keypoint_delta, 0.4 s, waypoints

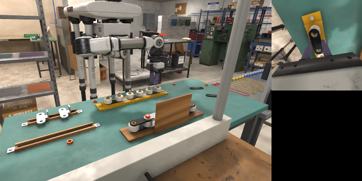R 109 316 898, 0 100 0, 49 0 -87, 32. Base. Camera 399, 1 38 92, 100 -2 0

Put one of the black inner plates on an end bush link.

R500524500515499471483499526 B500500500
